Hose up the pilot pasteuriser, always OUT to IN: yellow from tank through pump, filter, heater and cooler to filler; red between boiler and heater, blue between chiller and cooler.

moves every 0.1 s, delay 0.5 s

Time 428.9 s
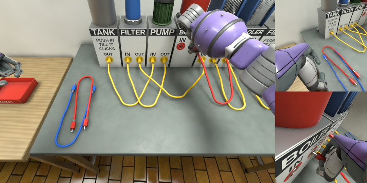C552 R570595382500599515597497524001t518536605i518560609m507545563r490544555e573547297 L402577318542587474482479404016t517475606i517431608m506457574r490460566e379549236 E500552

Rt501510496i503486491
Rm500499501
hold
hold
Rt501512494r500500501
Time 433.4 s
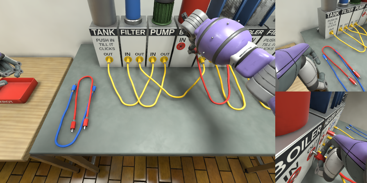C552 R570596383493595532599502515003t519535605i521560609m507545562r490544555e578551294 L402577318542587474482479404016t517475606i517431608m506457574r490460566e379549236 E500552

R505508501497502500500t503521488i504480487
R508513501496502500500t502516491i503483490m500501499r500500499
R506509498496502500500t502512495i502487493
R502503496496503500500t502513494i502486492
Rt502512495i502487493m500500501
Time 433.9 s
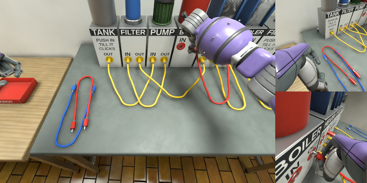C552 R570596383493595532599502516002t519535605i518560608m507545562r490544555e578551294 L402577318542587474482479404016t517475606i517431608m506457574r490460566e379549236 E500552

R499500499t501512494m500499501r500500501
Ri501487492
hold
hold
R500499500499499500500
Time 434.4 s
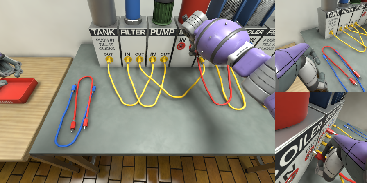C552 R572599382494596526599503511003t520535606i519560609m507546561r490544554e576551295 L402577317542587474482479404016t517475606i517431608m506457574r490460566e379549236 E500552

R499497499496497498500
R498495499494495496500
R497494500493494496500
R496493500493493496500
R496493499492493495500
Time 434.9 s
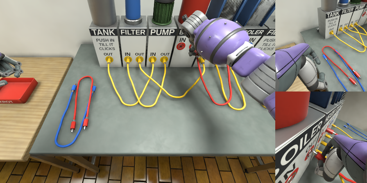C552 R572599382494596526599503512003t520535606i518560609m507545562r490544555e576551295 L402577317542587474482479404016t517475606i517431608m506457574r490460566e379549236 E500552

R497495499493493495500
R499497502497495497500
R499499504501497499500
R497496505503497500500
R495493504503497500500e505496499
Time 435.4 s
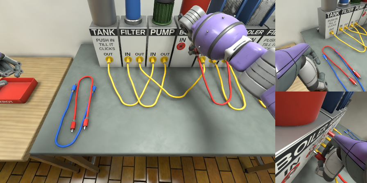C552 R571596381500599513597497523003t520535606i518560609m507545562r490544555e572548297 L402577317542587474482479404016t517475606i517431608m506457574r490460566e379549236 E500552

R495493503t500514493i503486491e503495500
Rt501516491i504483489r500499500e500497500
Rt502519489i505481487
Rt503521487i505479485
R500500501t503524485i506476482
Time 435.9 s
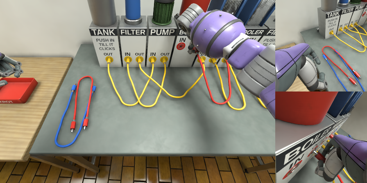C552 R570595382502599513595494530003t519535606i518560609m507545562r490544555e573547297 L402577317542587474482479404016t517475606i517431608m506457574r490460566e379549236 E500552

R503504500499501501500t503525484i506475481
R506507498497503501500
R505505496496503500500t504523486i506476483
R501501495497503500500t503519489i505479486m500500499r500501499
Rt502515492i504483489m500501498
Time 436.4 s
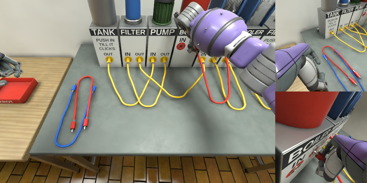C552 R569594382502599513595494531002t518535605i518560608m507545562r490543555e573547298 L402577317542587474482479404016t517475606i517431608m506457574r490460566e379549236 E500552

Rt501511495i503487493m500501499
hold
Ri502487492m500500501r500500501
hold
R500497499
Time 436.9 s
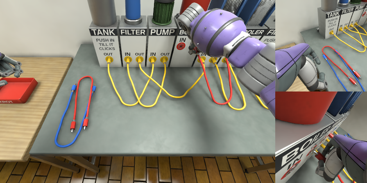C552 R571596380501600509596496527002t519535605i518560608m507545561r490544555e572547298 L402577317542587474482479404016t517475606i517431608m506457574r490460566e379549236 E500552

R500488496
R499482490500499500500
R498493476500496500500
R496508463502492501500t501514493i503486491m500499501r500499500
R495514457504485502500t502516491i504483489e551516466
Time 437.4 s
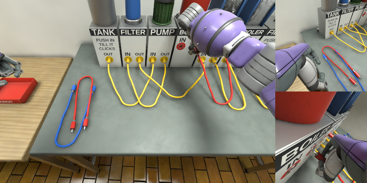C552 R571595380502600509596496527003t518535606i518560609m507546562r490544555e572547298 L402577317542587474482479404016t517475606i517431608m506457574r490460566e379549236 E500552

R493514453505477504500t502520488i504480486e555511459
R492514453505473505500t502522486i505478484e552506454
R491516452505471506500t503524485i506476482e549503450
R491515455505470507500t503525484i506475481e544497449
R491517457504470508500e538492449
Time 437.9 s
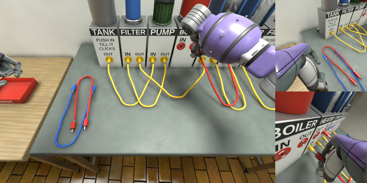C552 R569594366499599513592496539003t518535605i518560608m507545562r490543556e590551288 L402577317542587474482479404016t517475606i517431608m506457574r490460566e379549236 E500552

R491519459504469508500e533487450
R491521461503470509500
R491525463502470509500
R492528464501470509500
R493531469501474508500
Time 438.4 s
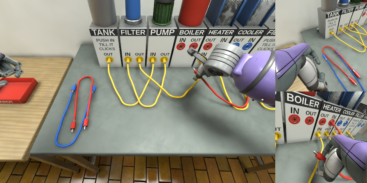C552 R564602342480596518560498580002t518536605i518560608m507545563r490543555e614551263 L402577318542587474482479404016t517475606i517431608m506457574r490460566e379549236 E500552

R495533476500480507500
R497530485500489505500
R499524492500496502500
R499515496
hold
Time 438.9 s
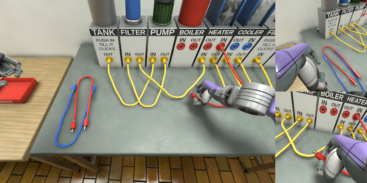C552 R558615323460592505511499599001t518536605i518560608m507545563r490543555e624545244 L402577318542587474482479404016t517475606i517431608m506457574r490460566e379549236 E500552

hold
Rt503521488i505477484
Rt503517491i505480487m500501498r500501499
Rt502512495i503486492
Rt500504498i501495498m500500499
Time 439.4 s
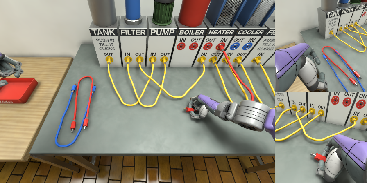C552 R557625318456590501501500600001t517536605i518560608m507545563r490543555e623548244 L402577318542587474482479404016t517475606i517431608m506457574r490460566e379549236 E500552

Rt500500499i499500500m500499502r500499501
Rt500500499i499501500m500499502
Rt500499499i500501499
Rt500498501i500501499
Rt500494502i500505499m500500502r500499501
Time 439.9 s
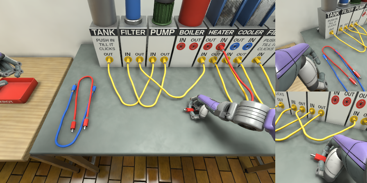C552 R557625318456590501501500600003t518534606i519560609m507546561r490544555e623548244 L402577318542587474482479404016t517475606i517431608m506457574r490460566e379549236 E500552

Rt499490502i499508499m500499506r500499505
Rt499493501i499506499r500499506
Rt500498499i500502499m500500506r500499506
Ri500499500m500500506r500499507
Rr500499507
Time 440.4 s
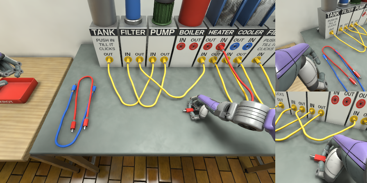C552 R557625318456590501501500600008t517531606i518564608m507545563r490543556e623548244 L402577318542587474482479404016t517475606i517431608m506457574r490460566e379549236 E500552

Rr500500506
Rr500500504
Ri500499500
R500500500
R500498500m500500501r500501500
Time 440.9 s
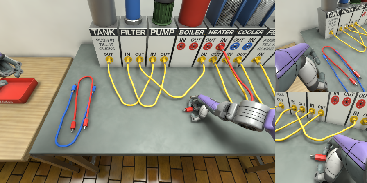C552 R557625318456590501501500600016t517525606i517569608m507544573r490540566e623548244 L402577318542587474482479404016t517475606i517431608m506457574r490460566e379549236 E500552

R500493501
R503487500500500501500r500500499
R515484498500500506500r500500498
R526484497500500510500
R521489498500500508500
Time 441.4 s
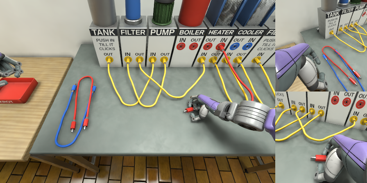C552 R557624318456590501501500600015t517526606i517569608m507544574r490540569e623548243 L402577318542587474482479404016t517475606i517431608m506457574r490460566e379549236 E500552

R509495500r500500499
hold
hold
R491505506500495500500e497504513
R483510513500490500500
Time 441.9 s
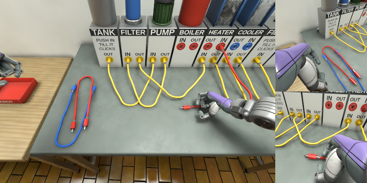C552 R565617317447585501501500600015t517526606i517568608m507544574r490540567e626540239 L402577318542587474482479404016t517475606i517431608m506457574r490460566e379549236 E500552

R480512517500488500500
R481512515500488500500
R487511509500492500500
R493510502
R497509499
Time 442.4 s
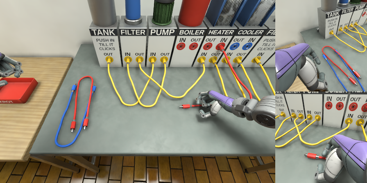C552 R561619320447585497494500600015t517526606i517568608m507544574r490540566e625541244 L402577317542587474482479404016t517475606i517431608m506457574r490460566e379549236 E500552

R499507499
R500504500
hold
hold
Rt500502501i500497500
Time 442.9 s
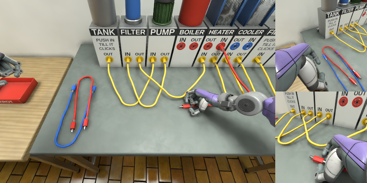C552 R555625323448585490482500598015t517526606i517568608m507544574r490540566e621545252 L402577317542587474482479404016t517475606i517431608m506457574r490460566e379549236 E500552

Rt500504500i500495500
Rt500504500
Rt500503500i501495500
Rt500498500i501495500
Ri501495500
Ri501495500
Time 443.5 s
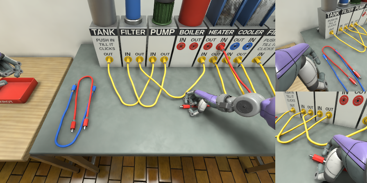C552 R555625324448585491483500598013t517527606i517567608m507544574r490540565e621546252 L402577317542587474482479404016t517475606i517431608m506457574r490460566e379549236 E500552

Ri500495500
Rt500504499i500496498m500500499
Rt501516494i502487491m500500497r500500499
Rt503526487i505479484r500500497
Rt504527484i505476481m500500497
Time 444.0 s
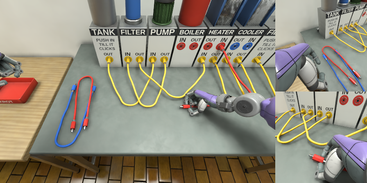C552 R555625324448585491483500598009t517527606i519559608m507544574r490540565e621546252 L402577317542587474482479404016t517475606i517431608m506457574r490460566e379549236 E500552

Rt503523487i503478484m500500497r500500497
Rt502519490i504481488m500500497r500500497
Rt501514493i503484491m500500497
Rt501516491i504482489m500500497r500500497
Rt502519488i505479486m500500497
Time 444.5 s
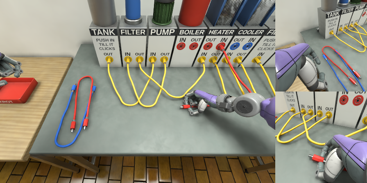C552 R555626324448585491483500598003t518532606i520557607m507544572r490541564e621546252 L402577317542587474482479404016t517475606i517431608m506457574r490460566e379549236 E500552

Rt502521488i505478485r500501498
Rt501516491i504483489m500500501r500500501
Rt500508497i501494496m500500505r500499505
Rt500502499i500502499m500499507r500498507
Rt500501500i500503499m500498504r500500506
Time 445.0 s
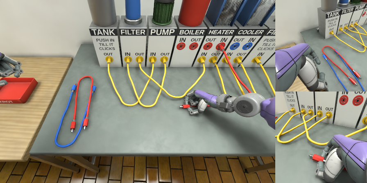C552 R555625324448585491483500598003t518533607i518557608m507544567r490541559e621546252 L402577317542587474482479404016t517475606i517431608m506457574r490460566e379549236 E500552

Rm500500503r500501505
Rt499501500i500500499m499501503
Rr500501504
Rt499501499
Ri500498499m500501502r499500503
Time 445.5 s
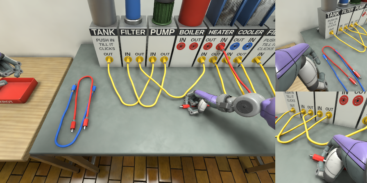C552 R555625323448585491483500598004t518533607i518560608m507543571r490539563e621546252 L402577317542587474482479404016t517475606i517431608m506457574r490460566e379549236 E500552

Rt500503499i500497499m500501501r499500501
Rt501507497i501493497m500500498r500500498
Rt502516492i503485492m500500497r500500497
Rt503524485i505478485m500500497r500500497
Rt504526482i506477483m500500497r500500497
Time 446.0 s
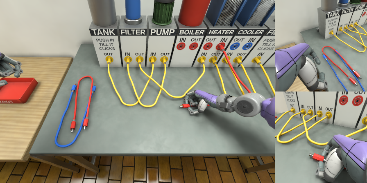C552 R556625324448585491483500598005t517533607i518562608m506543574r491540566e621546252 L402577317542587474482479404016t517475606i517431608m506457574r490460566e379549236 E500552

Rm500500497
Ri505477484m500500497r500500497
Rm500500497
Rm500500497r500501497
hold
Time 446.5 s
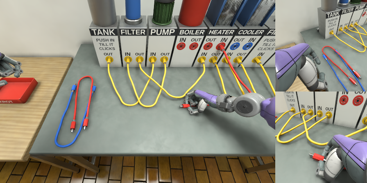C552 R555625324448585491482500598001t518535606i518560607m506543571r490540563e621546252 L402577317542587474482479404016t517475606i517431608m506457574r490460566e379549236 E500552

R500499500t503525483i505476483m500501497r500501497
R500494501
R500486503
R502480506500504500500m500501499r500501499
R503476509500508499500
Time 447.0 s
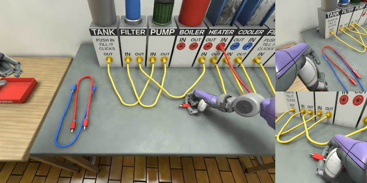C552 R555626323448585490483500598001t518536605i518561607m506543566r490541559e621546252 L402577317542587474482479404016t517475606i517431608m506457574r490460566e379549236 E500552

R504477511500512498500
R505479513500517498500
R505480515500521498500
R506480518500524497500
R507480520500525496500
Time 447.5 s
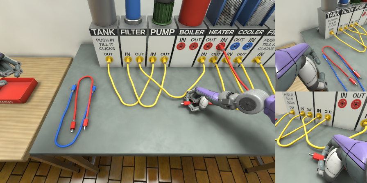C552 R556619325448585492486500599001t518536606i518561607m506545563r490543556e622543251 L402577317542587474482479404016t517475606i517431608m506457574r490460566e379549236 E500552

R507481521500526497500
R506483520499526497500
R505485520498526497500
R505486521498525497500
R506488522498525497500
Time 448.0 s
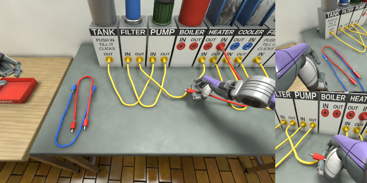C552 R559608334453588510521500598001t518536606i518561607m506545563r490543556e622544250 L402577317542587474482479404016t517475606i517431608m506457574r490460566e379549236 E500552

R506489522498525497500
R505490523497525497500
R505489525497526497500e472503536
R505491525496525498500e470499535
R505493526496525498500e468496535
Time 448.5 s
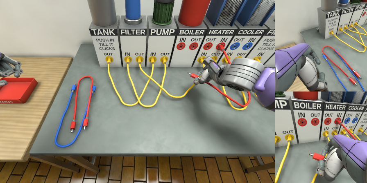C552 R563599346467590528564500577001t518536606i519561607m506545563r490543556e615549262 L402577317542587474482479404016t517475606i517431608m506457574r490460566e379549236 E500552

R505495529497525498500e464496535
R505495531497523498500e460497532
R504498531497519499500e459496528
R503502529499514500500e463495523
R502505525
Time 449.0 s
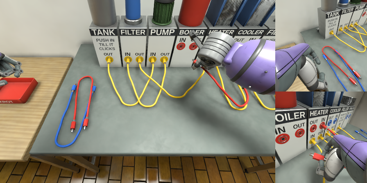C552 R566594360485593534592501539001t517537606i519561607m506545563r490543556e600551280 L402577318541587474482479404016t517475606i517431608m506457574r490460566e379549236 E500552

R502505518500501499500
hold
hold
R500500500501500500500
hold
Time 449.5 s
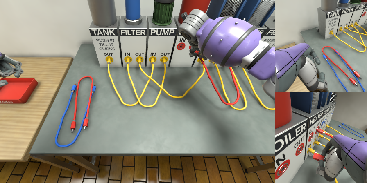C552 R569594375498595532600501505001t517537606i519561607m506545563r490543556e581548294 L402577318541587474482479404016t517475606i517431608m506457574r490460566e379549236 E500552

hold
R499500503500503500500
R499500504501506500500
R499500505
R500500505500502500500
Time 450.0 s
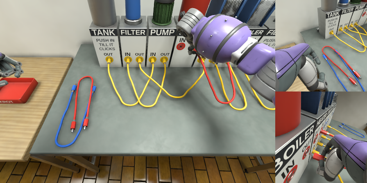C552 R569595379499595533600500504001t517537606i519561607m506545563r490543556e579549295 L402577318542587474482479404016t517475606i517431608m506457574r490460566e379549236 E500552

R500499505
R500500505
R499500505
hold
hold
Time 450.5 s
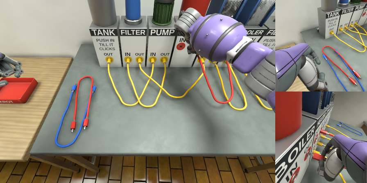C552 R569595381500594534600500499001t517537606i519561607m506545563r490543556e575548296 L402577318542587474482479404016t517475606i517431608m506457574r490460566e379549236 E500552

R499500501
R499500499
R499501497
R500501495
R500500496
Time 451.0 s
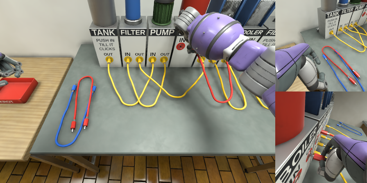C552 R569595382501594533600500498001t516537605i518561607m506545563r490543556e573548297 L402577318542587474482479404016t517475606i517431608m506457574r490460566e379549236 E500552

hold
hold
hold
R500499500500503500500
R500499501501505500500
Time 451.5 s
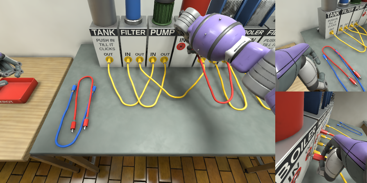C552 R569595380500594534600500499001t516537605i519561607m506545563r490543556e576548296 L402577318542587474482479404016t517475606i517431608m506457574r490460566e379549236 E500552

R500500503
R500500504t506525482
R500500505
R500500505
R500500505
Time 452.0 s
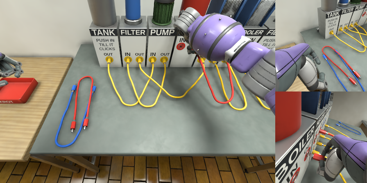C552 R569595380502594534600500495001t516537605i519561607m506545563r490543556e574548297 L402577318542587474482479404016t517475606i517431608m506457574r490460566e379549236 E500552

hold
hold
R500500502500500500500
R499500499
R499500497
